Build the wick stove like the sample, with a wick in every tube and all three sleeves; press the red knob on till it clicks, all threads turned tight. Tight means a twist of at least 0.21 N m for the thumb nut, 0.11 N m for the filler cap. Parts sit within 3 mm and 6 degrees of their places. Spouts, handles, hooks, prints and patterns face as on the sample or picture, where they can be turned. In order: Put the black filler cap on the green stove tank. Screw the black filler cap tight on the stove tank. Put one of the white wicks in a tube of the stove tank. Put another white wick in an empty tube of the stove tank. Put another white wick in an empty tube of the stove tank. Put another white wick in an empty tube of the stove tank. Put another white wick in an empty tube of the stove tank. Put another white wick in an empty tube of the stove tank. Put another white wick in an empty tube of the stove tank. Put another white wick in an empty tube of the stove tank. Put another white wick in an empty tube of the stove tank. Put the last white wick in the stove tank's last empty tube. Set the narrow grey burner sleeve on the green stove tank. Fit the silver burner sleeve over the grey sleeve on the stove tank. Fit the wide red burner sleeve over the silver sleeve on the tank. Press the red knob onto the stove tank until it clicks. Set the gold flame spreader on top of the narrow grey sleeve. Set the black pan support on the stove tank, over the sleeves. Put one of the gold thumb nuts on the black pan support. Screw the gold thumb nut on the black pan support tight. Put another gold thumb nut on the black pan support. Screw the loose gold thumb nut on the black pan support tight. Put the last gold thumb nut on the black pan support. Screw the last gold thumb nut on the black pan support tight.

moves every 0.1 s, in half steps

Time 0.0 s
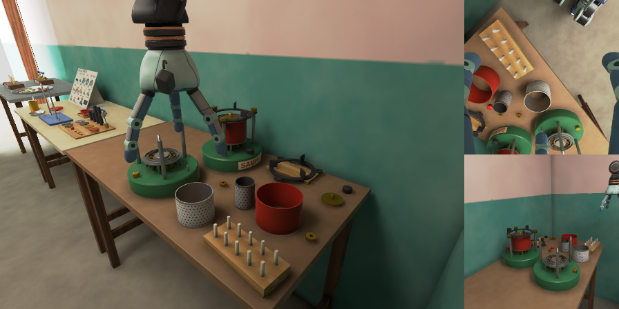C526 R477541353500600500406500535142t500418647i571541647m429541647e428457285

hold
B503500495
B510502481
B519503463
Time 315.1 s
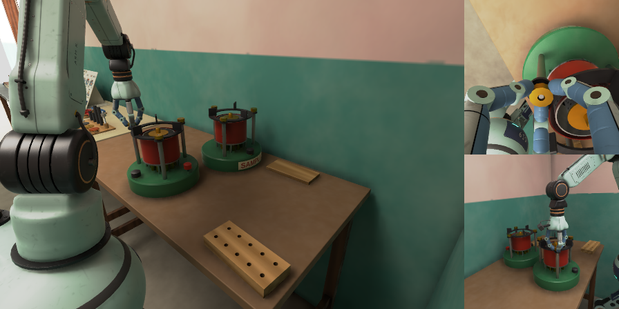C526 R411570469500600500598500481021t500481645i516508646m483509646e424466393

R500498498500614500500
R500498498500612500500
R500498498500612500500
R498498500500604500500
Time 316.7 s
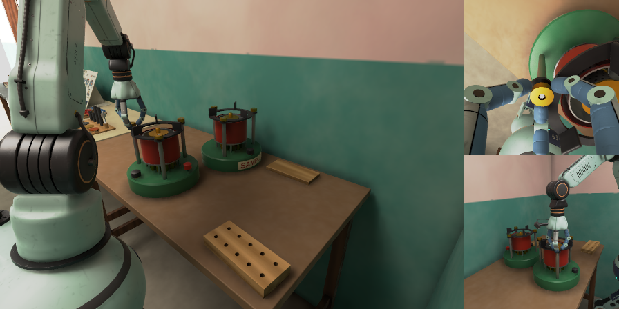C526 R411570469500600501594500466028t500478645i519510646m481510646e424466393

R500500500500386498500i501501500
R500500500500388498500t500499501i502502500m499501500
R500500500500388500500t500498501
R500500500498390500500
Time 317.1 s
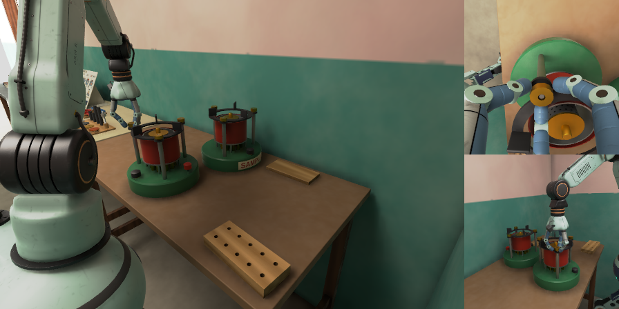C526 R411570469500600501588499547030t500478646i521512646m480511646e423466393

R500500500498388500500t500498500m499501500
R500500500500388500500t500498500
R500500500500388500500
R500500500500388500500
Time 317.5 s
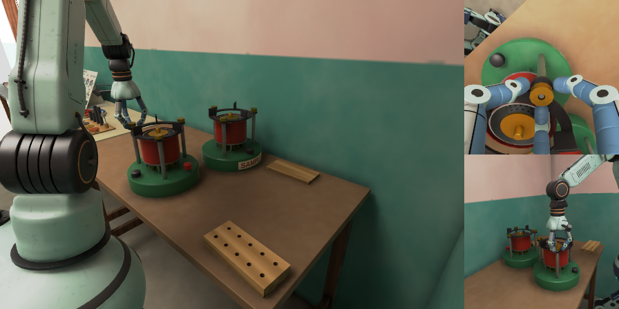C526 R411570469500600501534499594032t500476646i521512646m479512646e423466393

R500500500500388500500
R502500500500388500500
R500500500500388500500
R500500500500388500500
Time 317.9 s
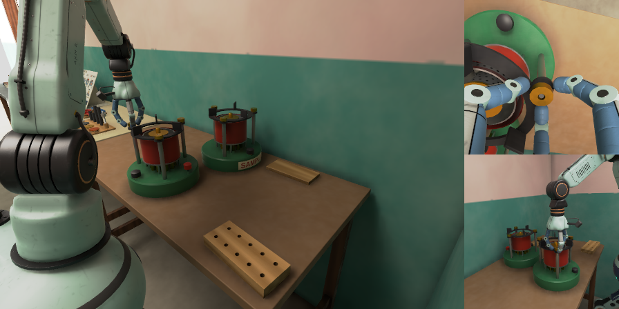C526 R411570469500600501444499583033t500476646i521512646m479512646e424466393

R500500500500390498500
R500500500500388498500
R500500500500388500500
R500500500500390500500
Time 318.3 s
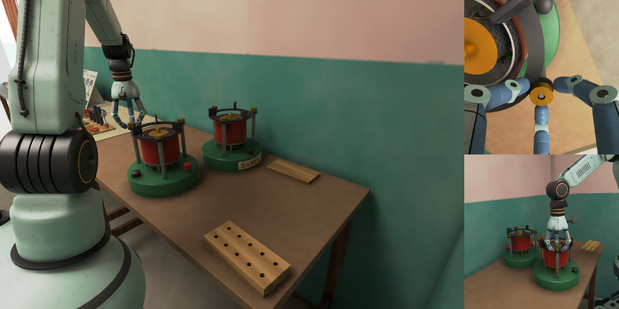C526 R411570469500600501401500514033t500476646i521512646m479512646e424466393

R500500500500388500500
R500500500500388500500
R500500500500388500500
R500500500500388498500
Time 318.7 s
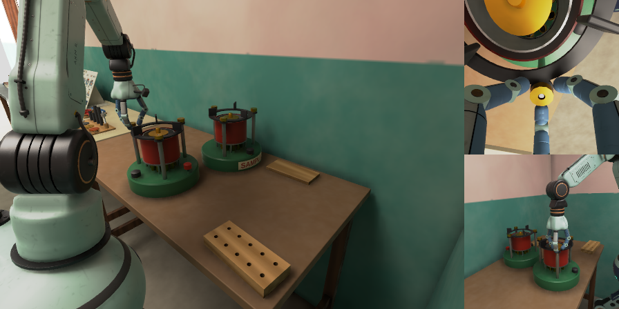C526 R411570469500600501417500445033t500476646i521512646m479512646e424466393

R500500500500388498500
R500500500500390500500
R500500500500396500500
R500500500500436500500
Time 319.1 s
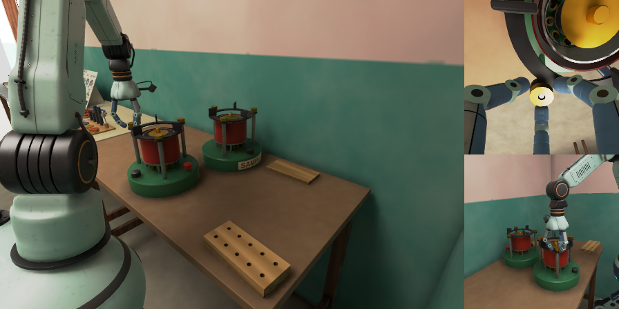C526 R411570469500600501489501401033t500476646i521512646m479512646e423466393

R500500500500476500500
hold
hold
R500500500500502500500t500504500i496498500m503498500
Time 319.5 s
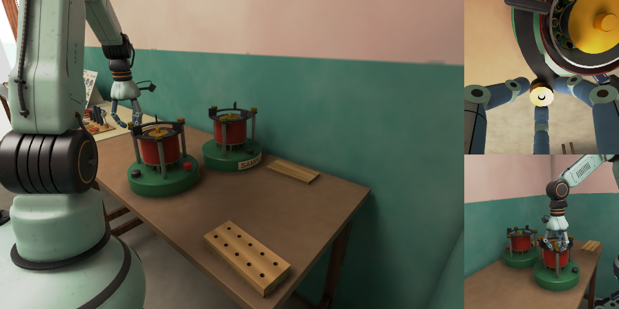C526 R411570469500600501494501400033t500476646i521512646m479512646e424466393

hold
Rt500504500i496498500m503498500
R500500500500508500500t500499500i499500500m500501500
R500500500500546500500t500503499i495497498m505498498
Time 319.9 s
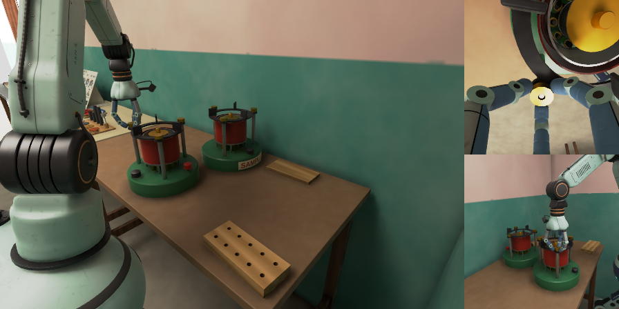C526 R411570469500600500487501401026t500479646i518510647m481511646e423466393

R500500500500588500500t500506497i491495495m509495496
R500500500500608500500t500507497i491495495m509494496
R500500500500612500500t500508497i489495495m509494496
R500500500500612500500t500509497i488495495m510493495
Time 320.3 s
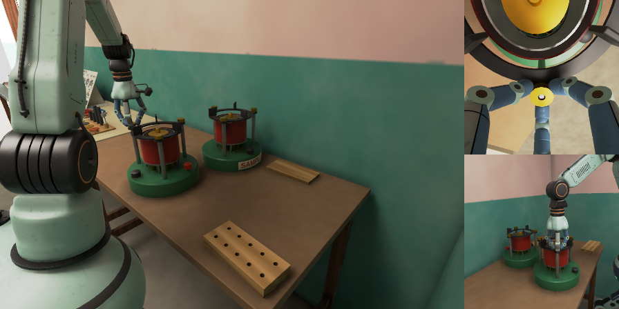C526 R411571469500600500427501431022t500480645i517508645m484510645e423466393

R500500500500612500500t500510496i486494494m511492494
R500500500500612500500t500511495i485493492m513491493
R498500500500614500500
R498500500500612500500i485494492
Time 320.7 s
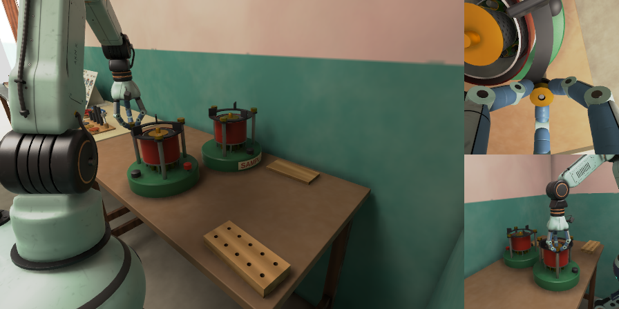C526 R411571469500600500400500509021t500481646i516508645m484510645e423466393

R500500500500610500500
R500500502502612500500
R500498502502612500500
R500498500500612502500
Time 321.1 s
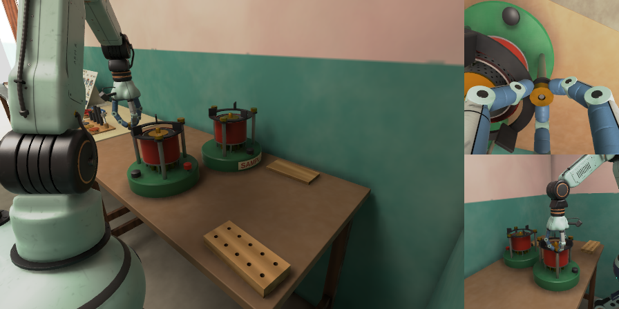C526 R411571469501600501448500585021t500481646i516508645m484510645e423466393

R500500502500612502500
R500500502500612500500
R500498500500612500500i484496493m512491493
R500500500500612500500
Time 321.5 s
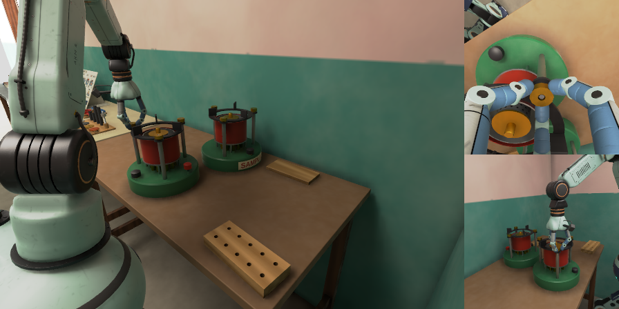C526 R411571469500600500529500596021t500481646i516508646m484510645e423466393

R500500500500610500500
R500498500502610500500
R502500500502614500500
R502500500500614500500
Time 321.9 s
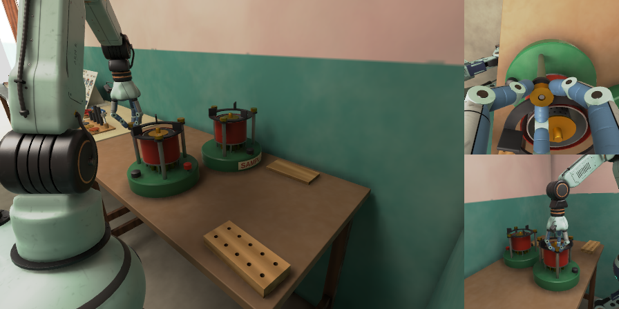C526 R411571469500600501591499542021t500481646i516509646m484510645e423466393

R502498500500610500500
R502500500500610500500
R500500500500612500500
R500498498500614500500
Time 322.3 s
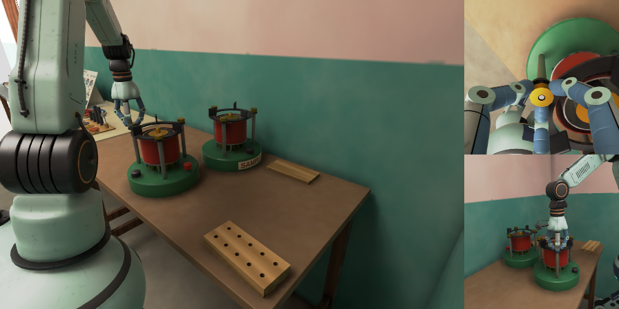C526 R411571469500600500596500472021t500481646i516509646m483510645e423466394

R500498498502614500500
R500500498502612500500
R500500498500604500500
R500498500500564500500
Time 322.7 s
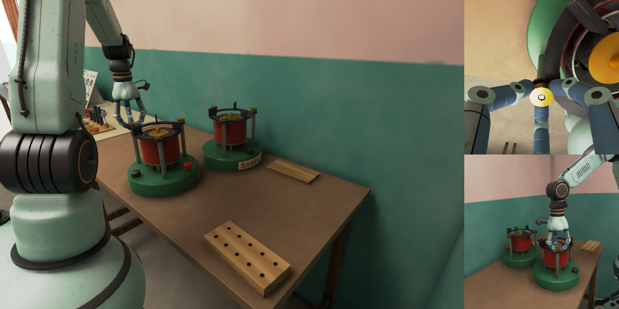C526 R411571469500600501539500408021t500481646i516509646m483509645e424466393

R500498500500524500500
Rt500508496i488495494m511493494
Rt500507497i490497495m509495495
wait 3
R498498498
hold
Ri489496495m510494496
Rt500509496i487495494m511493495
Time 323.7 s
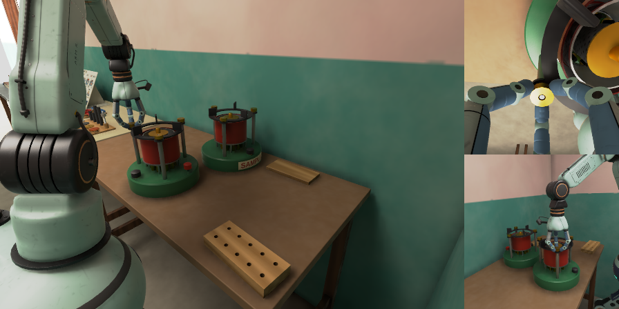C526 R411571469500600501535501406022t500481646i516509646m484510645e423466393

Rt500510496i485494493m513492494
Rt500505498i492497497m506496497
R500498498500498500500t500499500i500501500m499500500
R500498498500474500500t500498500i502501500m498501500
R500498500500432500500t500498500m498501500
R500498500500404500500i501501500
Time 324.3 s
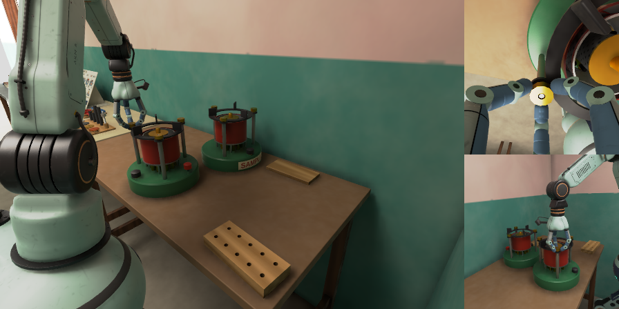C526 R411570469500600501556500417026t500479646i518510646m481510646e423466393

R500500500500394500500
R500500500500394500500
R500500500500394500500
R500500500500394500500t500499500i502501500
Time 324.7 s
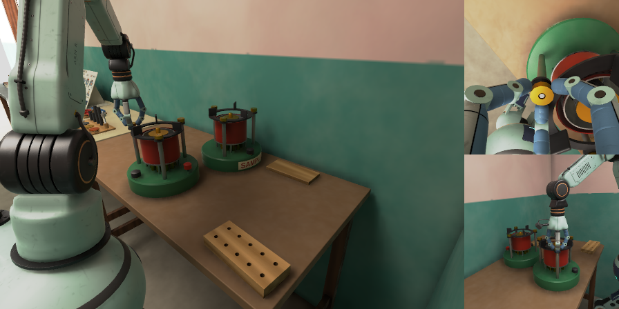C526 R411570469500600501596500472028t500478646i519511646m481511646e424466393

R500500500500392500500t500498500m499501500
R500500500500394500500
R500500500500392498500
R500500500500394498500t500499501m499501501
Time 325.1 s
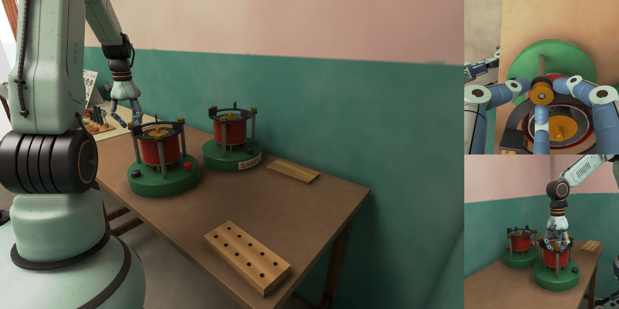C526 R411570469500600501581499558031t500476646i520512646m480512646e424466393

R500500500498394500500
R500500500498392500500m499500501
R500500500500394500500i501500500
R500500500500394500500
